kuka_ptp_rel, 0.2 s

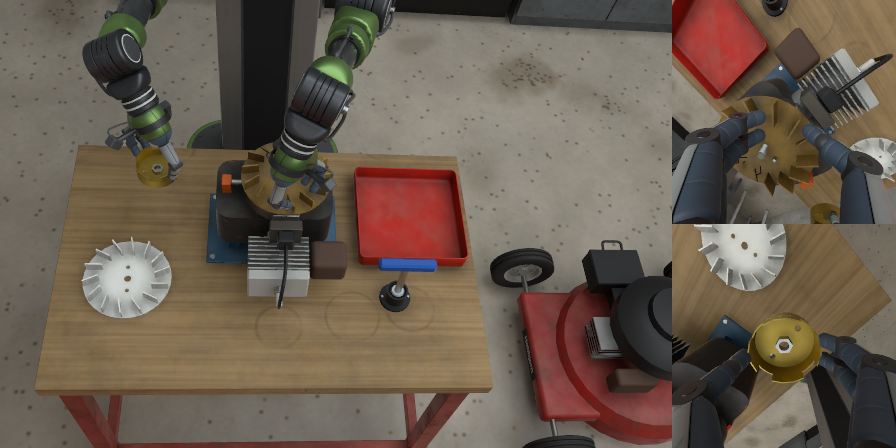R joints 6 -9 113 31 -79 129, 449 -203 186, 0 0 -100, -69 -72 0, 71, tips 0 -44 145, 12 44 146, -12 44 146. L joints -17 14 97 13 -84 154, 548 65 239, -12 13 -98, 70 -69 -17, 40, tips 0 29 145, 12 -28 146, -12 -28 147. Torso joints 757. Base. Camera 1284 -2 1319, -53 10 -84, 3 99 10

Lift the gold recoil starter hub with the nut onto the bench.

R: PTP_REL {A1 0.11, A2 0.02, A3 -7.25, A4 1.25, A5 6.05, A6 -4.14}
R: GRIP(56.1)
L: GRIP(39.8)
